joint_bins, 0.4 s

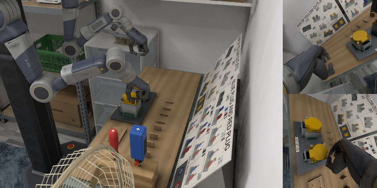R joints -8 24 -8 86 19 -84 -30, 496 -45 109, -9 -10 -99, 66 74 -13, 0, tips 17 35 107, 19 53 108, 6 43 71, -10 40 63, -21 39 57. L joints 36 -1 -18 124 10 -87 -15, 400 261 163, 0 0 -100, -100 0 0, 6, tips 18 -32 107, 18 -62 108, 6 -44 74, -10 -40 66, -22 -39 59. Torso joints 666. Base. Camera 817 -887 743, -28 78 -55, 95 33 -1

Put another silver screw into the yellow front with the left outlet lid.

128 128 128 125 128 129 127 0 128 128 128 128 128 128 128 128 128 128 128 128 128 128 128 128 128 128 127 128 128 128 17 128 128 128 128 128 128 128 128 128 128 128 128 128 128 128 128 128 128 128
